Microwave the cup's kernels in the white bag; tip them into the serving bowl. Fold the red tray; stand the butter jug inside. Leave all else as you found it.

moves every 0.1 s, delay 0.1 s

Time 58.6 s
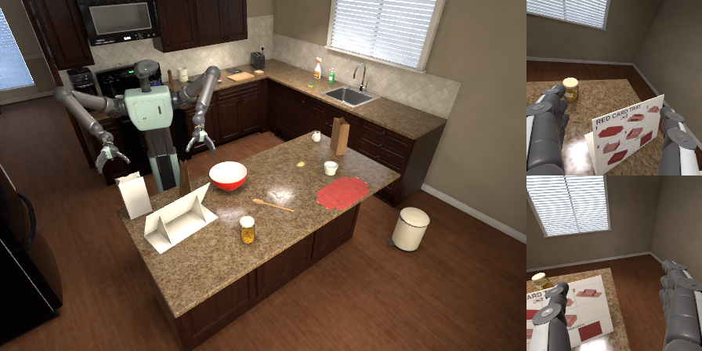C536 R294734591547521414412500452126t500425645i523574647m500574647r477574647e203670681 L405736631515537408404483477126t500576645i523426647m500426647r477426647e415664759

L489496493492504489500e506513488
L491496495493503491500e504511489
L493497497495502493500e503509491
L495497498496501495500e502507493
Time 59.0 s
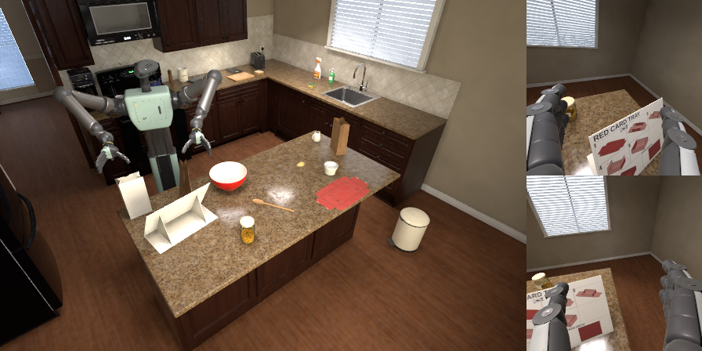C536 R294734591547521414412500452126t500425645i523574647m500574647r477574647e203670681 L400735627514525404401496484126t500576645i523426647m500426647r477426647e417669754

L497497499497500497500e502505494
hold
hold
hold
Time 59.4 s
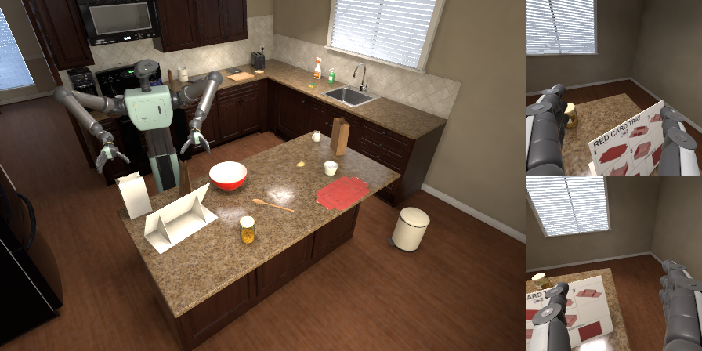C536 R294734591547521414412500452126t500425645i523574647m500574647r477574647e203670681 L399734626515521403401500485126t500576645i523426647m500426647r477426647e418670753

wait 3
L499499502
L499499503
hold
hold
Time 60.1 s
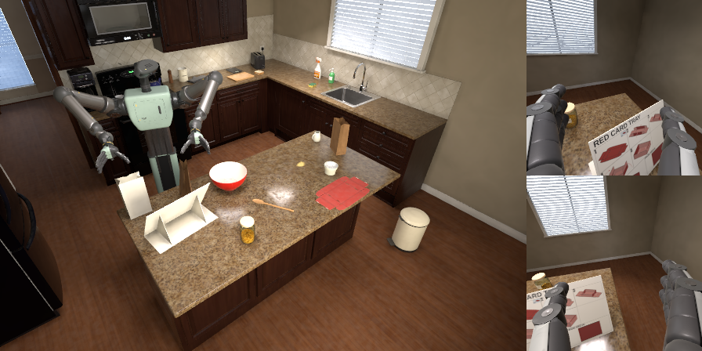C536 R294734591547521414412500452126t500425645i523574647m500574647r477574647e203670681 L399734627515521403401500485126t500576645i523426647m500426647r477426647e418671753

hold
R456498498507511482500t500503500i500497500m500497500r500497500 L535497526494489519500t500497500i500503500m500503500r500503500
R412497495515523463500t500505500i500495500m500495500r500495500 L571497551488477538500t500493500i500507500m500507500r500507500
R398496498515526456500e420551536 L579496562484474543500t500490500i500509500m500509500r500509500e538552577
R403494500512525456500t500504500i500496500m500496500r500496500e430560540 L575495560482476541500t500490500i500510500m500510500r500510500
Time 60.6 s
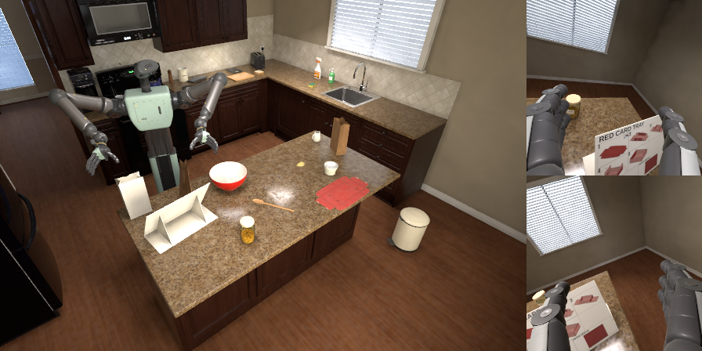C536 R276734589537519409409529469125t500427645i523570647m500570647r477570647e188677687 L415734636525519405409471470125t500572645i523430647m500430647r477430647e427678767

R420498498509521463500t500503500i500496500m500496500r500496500e449559535 L563498548483480535500t500491500i500510500m500510500r500510500
R437500494506517469500t500503500i500496500m500496500r500496500 L552500535485483528500t500492500i500510500m500510500r500510500
R446501492504515473500t500503500 L546501528486485524500t500494500i500504500m500504500r500504500
R449501494503514473500t500503501 L544501527485486523500i500499500m500499500r500499500e497575530
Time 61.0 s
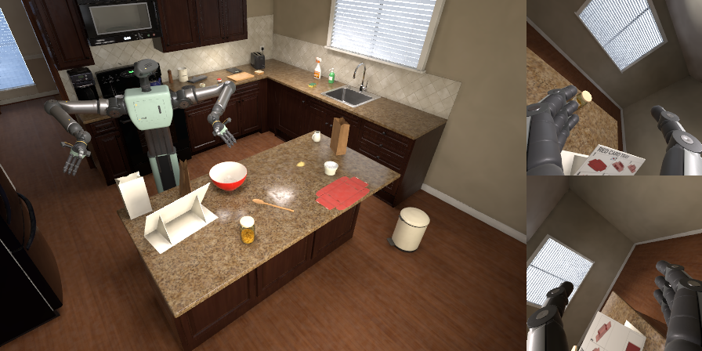C536 R240732589518516403436577501115t500432645i523565647m500565647r477565647e163704703 L443732658544516412450423461101t500561646i523442647m500442647r477442647e436705795

R446499497502515470500t500498500i500501500m500501500r500501500e490576525 L544499532483486524500t500499501i500503500m500503500r500503500e491574525
R442497499501516467500t500501500i500500499m500500499r500500499e498560522 L546498537481485526500t500504500i500500499m500500499r500500499
R437497500500517464500t500506501i500497501m500497501r500497501e502549521 L549497539477484528500t500500499i500502500m500502500r500502500
R432496498498518458500t500500499i500500499m500500499r500500499e507546517 L555497540472482531500t500497499
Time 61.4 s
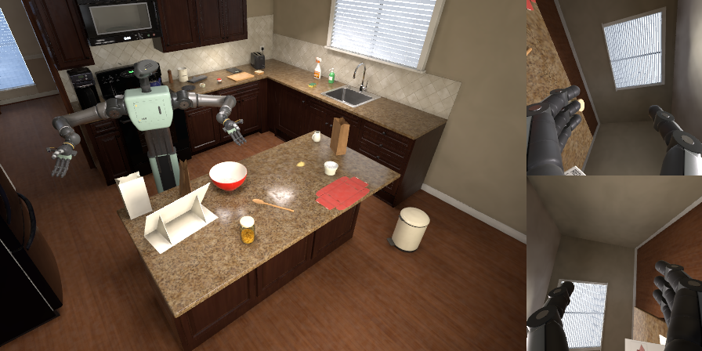C536 R216732586504515401478597514114t500433646i523564647m500564647r477564647e159736714 L464732670557514419490403476097t500559646i523445647m500445647r477445647e432736807

R433499496496518455500t500500499i500501500m500501500r500501500e511542512 L556498539469482533500t500487501i500506501m500506501r500506501
R437499495494518454500 L552498536466482533500t500499500i500501500m500501500r500501500
R443498495492517452500 L547499532464483532500t500499500
R451498497491515453500 L540499528463485531500t500503499
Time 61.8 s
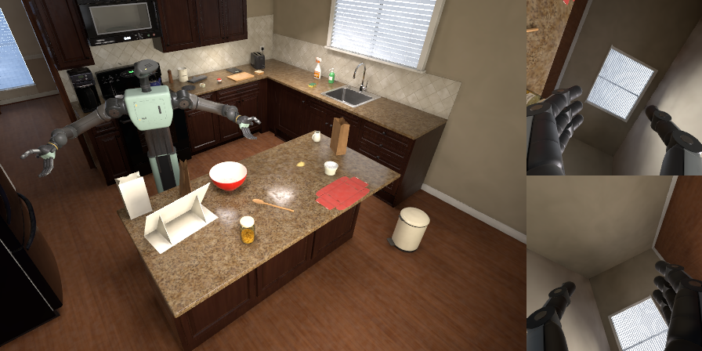C536 R187731585487512402546589505112t500434645i523564647m500564647r477564647e163755720 L488731687570512430539411525088t500553646i523448647m500448647r477448647e425756809

R458498498490514453500 L534498525462487530500t500501499
R466498499488512453500 L527498520462489529500
R476498500488510454500 L519499515462490528500
R485499500488509455500e529524484 L511499509462492528500e487524468
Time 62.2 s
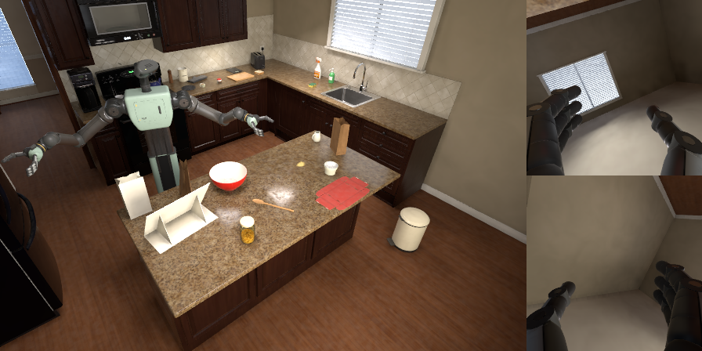C536 R168731584475511404592534480113t500434645i523565647m500565647r477565647e174770717 L504731697578510438561465571092t500556645i523446647m500446647r477446647e419770799

R493499501487507454500e531522482 L505499504461493528500e486522466
R502500502487505453500e539523479 L497499499461495528500
R513500503488504454500 L488500494462497529500
R525500503489502454500 L479500487462499529500
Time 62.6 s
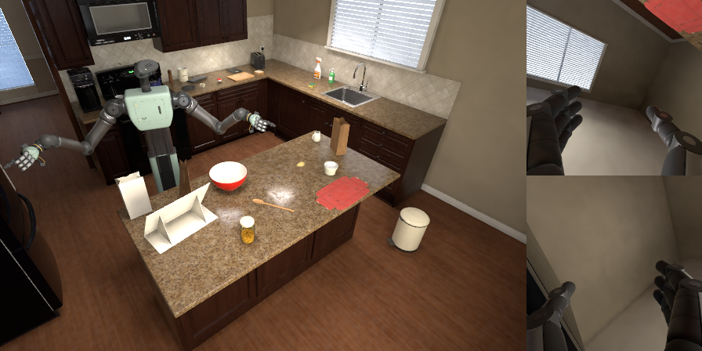C536 R164731584473510404591471471113t500434645i523565647m500565647r477565647e188780708 L508731699580510440555529578092t500556645i523446647m500446647r477446647e412781783

R535502504490500453500 L470502481463500530500
R545503505492498453500 L461503475464502531500
R556504505494496453500 L453503469465504533500
R565504506496495453500e580501477 L445503464467505535500
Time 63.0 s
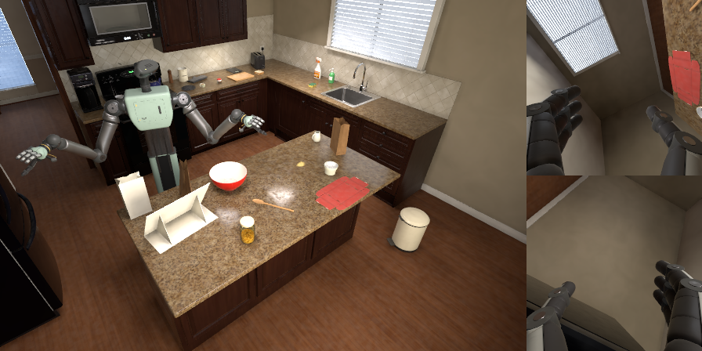C536 R179732585481512402541411481113t500434645i523565647m500565647r477565647e214788697 L494732691574511433522589539092t500556645i523446647m500446647r477446647e398789759

R574504507498494452500 L438504459469506536500
R582505507501493452500 L432505455471507538500
R589506508504492453500 L426505451473508539500
R595506509507491453500e569487511 L420505447476509540500e439486465
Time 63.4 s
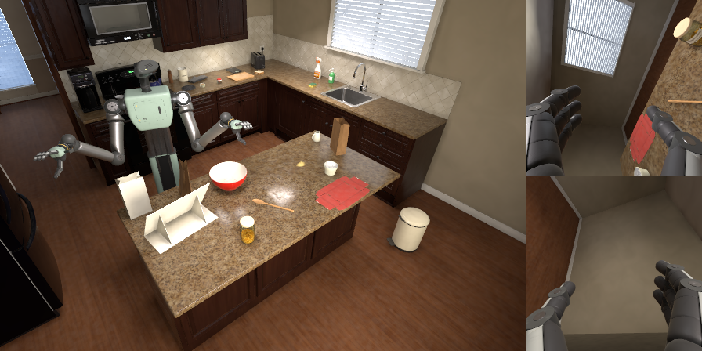C536 R212735586501514401472405486113t500434645i523565647m500565647r477565647e251786689 L467735672560514421469595494092t500556645i523446647m500446647r477446647e374786731

R601506509510490453500e537502523 L414505443478510543500e457502494
R605507510514490454500e510515528 L412506442482510544500e475515515
R609508510517490456500e495519525 L409507440485511545500e489518522
R613510509520490457500e484517516 L406508436488511546500e503516521
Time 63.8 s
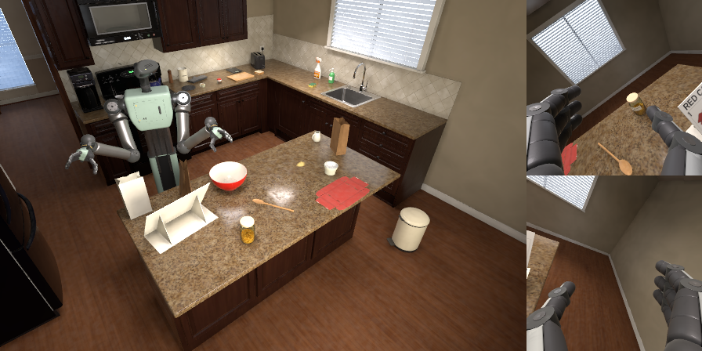C536 R257738589526518405420449468113t500434645i523565647m500565647r477565647e271786698 L430738647537518409418552477092t500556645i523446647m500446647r477446647e353786726

R592510507518491466500e482511505 L425509448492509538500e510511515
R547507504510495483500e490504500 L461507473497505520500e508505507
R512503502 L489503494499502505500e503501501
hold
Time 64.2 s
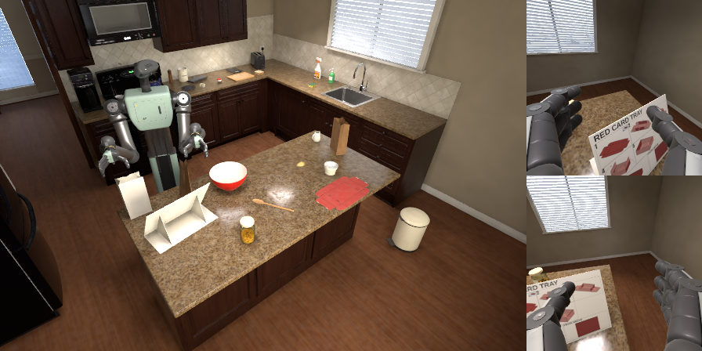C536 R294741591546521414412499452113t500434645i523565647m500565647r477565647e266791702 L399741626515521403401500485092t500556645i523446647m500446647r477446647e355791732

hold
hold
hold
R499500499 L502500500
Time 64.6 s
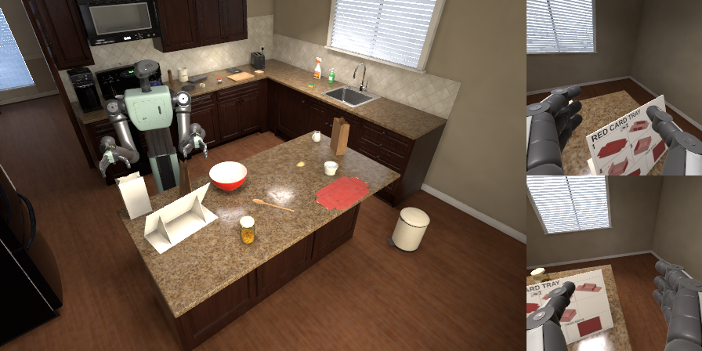C536 R295741592547521414412499452113t500434645i523565647m500565647r477565647e266791702 L399741627514520403401500485092t500556645i523446647m500446647r477446647e354791732

hold
hold
hold
R499499502500500499500
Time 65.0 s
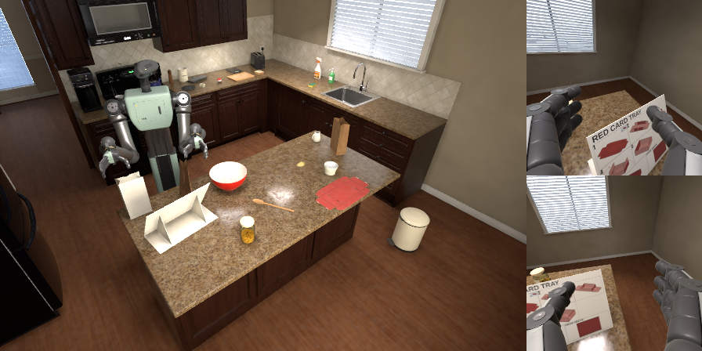C536 R295741591547521414412499452113t500434645i523565647m500565647r477565647e266791702 L399741626514521403401500485092t500556645i523446647m500446647r477446647e354791732

B499502504
B496506512
B493510521
B489514529
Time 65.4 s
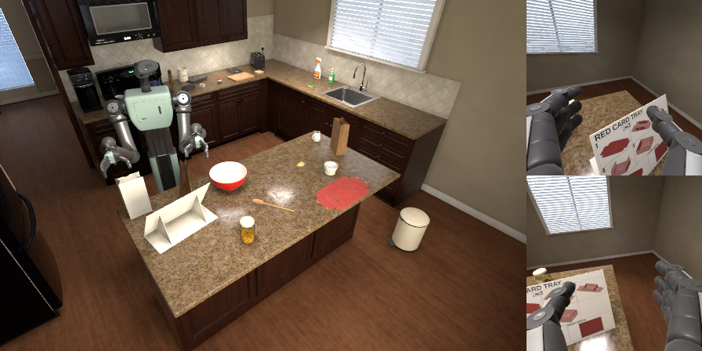C536 R297742592548521415413500450113t500434645i523565647m500565647r477565647e268791703 L401741628516521404401501484092t500556645i523446647m500446647r477446647e356791734

B486519538
B483523546
B481526553
B478528559
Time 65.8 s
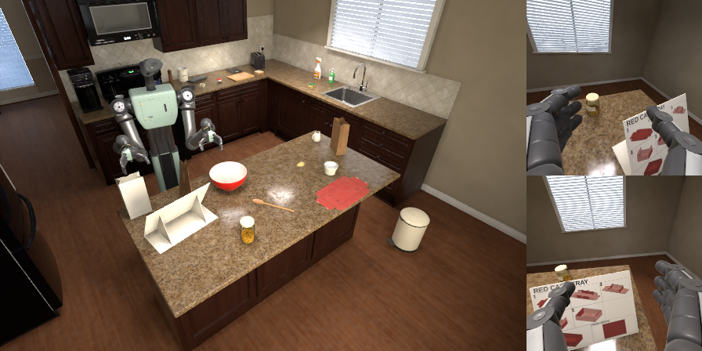C536 R324742602558521421419500441113t500434645i523565647m500565647r477565647e282791709 L423741651527521406404501473092t500556645i523446647m500446647r477446647e366791750

B476531565
B474533570
B473535574
B471536578
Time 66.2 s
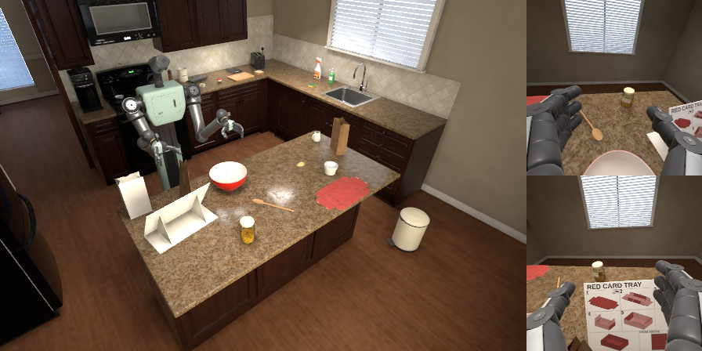C536 R367742627572521434432500427113t500434645i523565647m500565647r477565647e305791723 L455741693545521413411501455092t500556645i523446647m500446647r477446647e379791780

B470537580
B469538582
B469538582
B470538581
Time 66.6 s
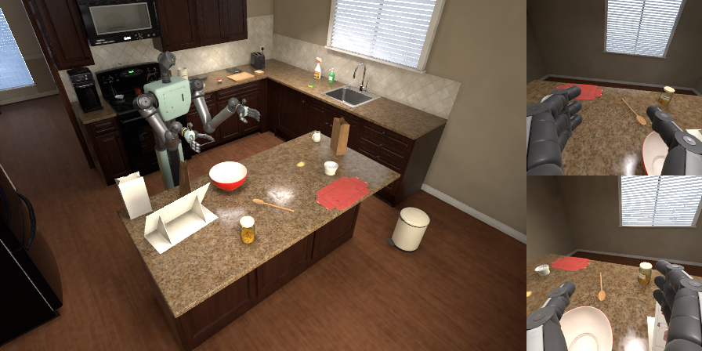C536 R412742668586521453452500412113t500434645i523565647m500565647r477565647e328791747 L481741754564521426424500435092t500556645i523446647m500446647r477446647e386791819

B471537577
B472536575
B474533571
B475531568
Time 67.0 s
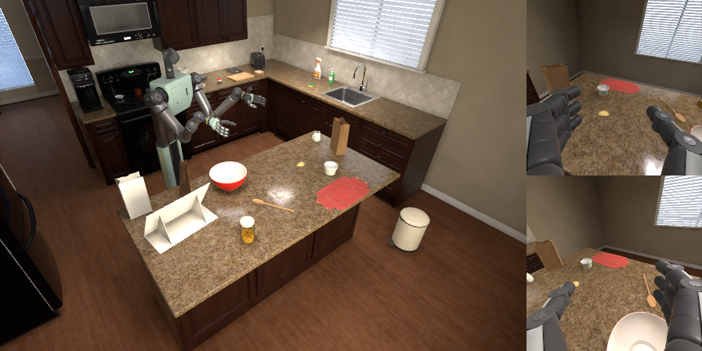C536 R445741719594521474474500403113t500434645i523565647m500565647r477565647e345791775 L492741819580521443442500419092t500556645i523446647m500446647r477446647e385791859

B478529561
B480527555
B483523547
B485519540
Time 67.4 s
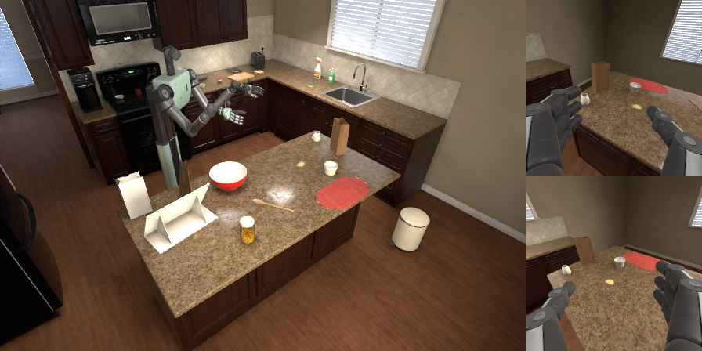C536 R462741763598521493493500400113t500434645i523565647m500565647r477565647e353791799 L489741870589520459459500409092t500556645i523446647m500446647r477446647e376791889

B489514531
B492510522
B496507513
B499503505
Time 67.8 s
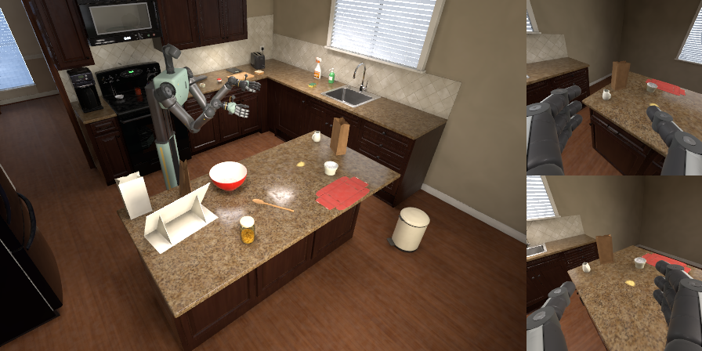C536 R467741788598521503503500400113t500434645i523565647m500565647r477565647e356791812 L483741897593520469468500405092t500556645i523446647m500446647r477446647e370791905

B502502504
B506503509
B510506515
B513509521
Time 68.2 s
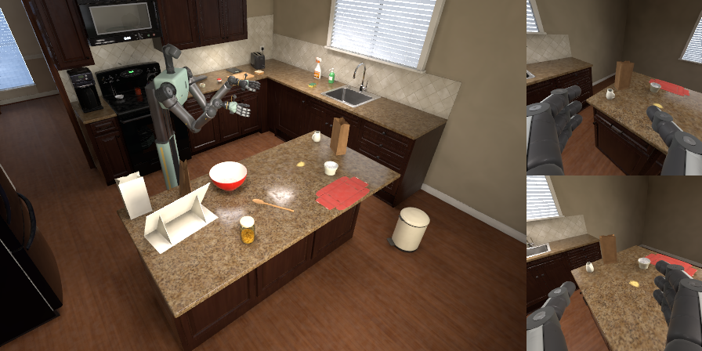C536 R470742792598521505505500400113t500434645i523565647m500565647r477565647e358791815 L484741901593521471470501405092t500556645i523446647m500446647r477446647e370791908

B517512528
B520514534
B523516539
B527519544
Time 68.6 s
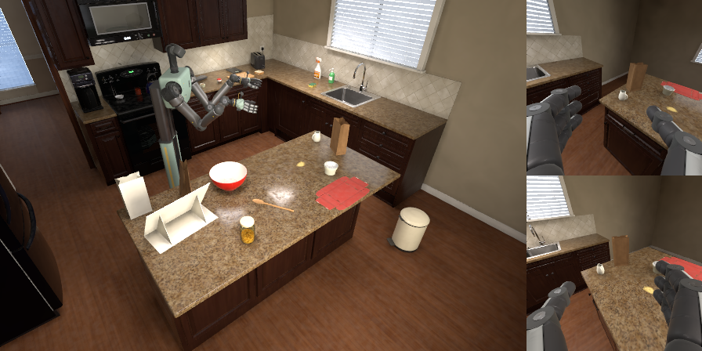C536 R483741810597521513513500401113t500434645i523565647m500565647r477565647e370791824 L488741921596521479478501402092t500556645i523446647m500446647r477446647e374791917

B530521549
B532523555
B535526560
B538528563
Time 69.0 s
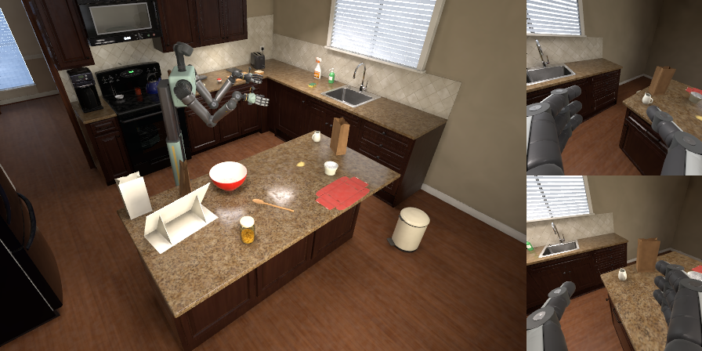C536 R504742846594521527528500404113t500434645i523565647m500565647r477565647e389791843 L492741956598521493493501400092t500556645i523446647m500446647r477446647e380791936

B540530568
B541531572
B544533576
B546534578
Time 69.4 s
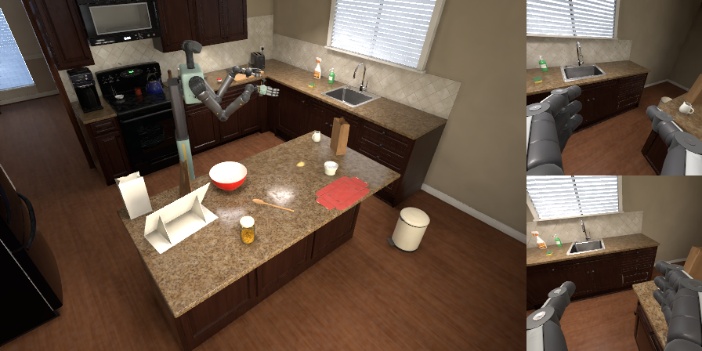C536 R523742900586521546547500412113t500434645i523565647m500565647r477565647e411791873 L489741999597521513513501401092t500556645i523446647m500446647r477446647e383791962

B546534578
B547536581
B548536582
B549537584
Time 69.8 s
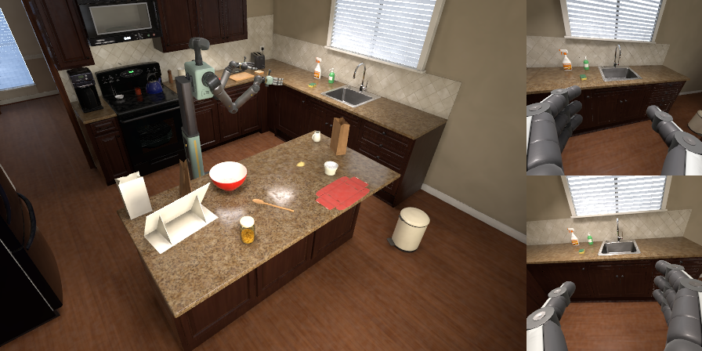C536 R531742966573521565567500426113t500434645i523565647m500565647r477565647e428791914 L473741999591521536537501407092t500556645i523446647m500446647r477446647e379791993

B549538586
B548538584
B549538584
B548536582
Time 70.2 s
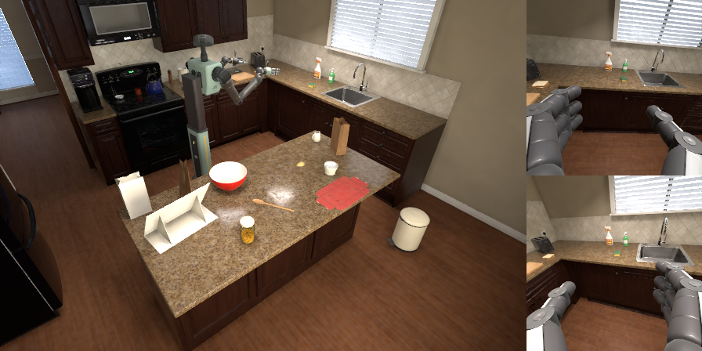C536 R520742999553521582584500445113t500434645i523565647m500565647r477565647e435791960 L440741999579521558560501420092t500556645i523446647m500446647r477446647e368791999

B547536581
B547535580
B545534578
B543533575
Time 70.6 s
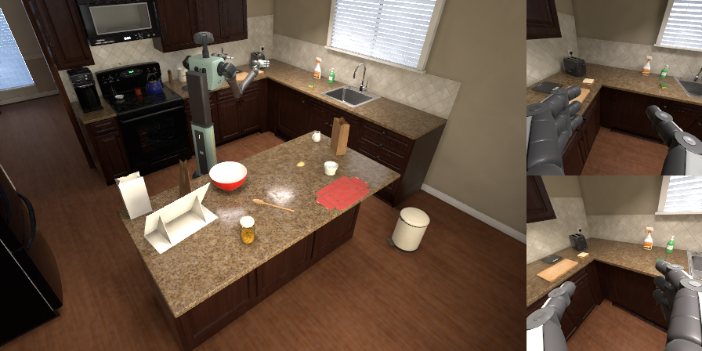C536 R493742999531521593595500468113t500434645i523565647m500565647r477565647e430791999 L397741999562521576578501437092t500556645i523446647m500446647r477446647e349791999

B542531571
B541530569
B538528565
B535526561
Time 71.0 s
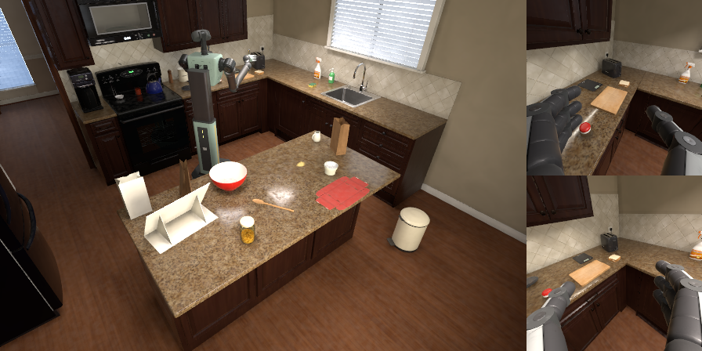C536 R457741999510521597599500490113t500434645i523565647m500565647r477565647e417791999 L351741999543521588590500456092t500556645i523446647m500446647r477446647e327791999

B533524556
B530521551
B527519546
B524517541
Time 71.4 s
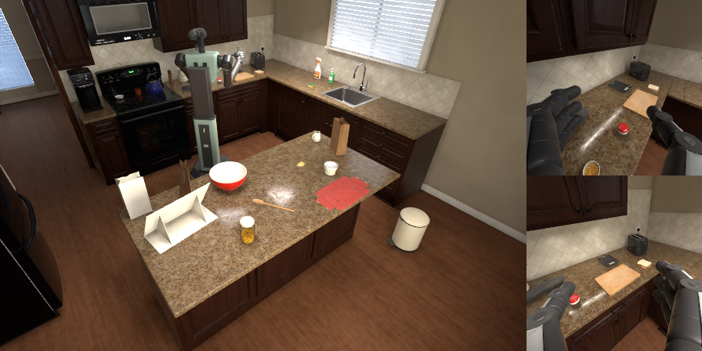C536 R421742999493521598600500507113t500434645i523565647m500565647r477565647e400791999 L311741999527521594596500472092t500556645i523446647m500446647r477446647e308791999

B522515535
B518512529
B514510523
B510507517
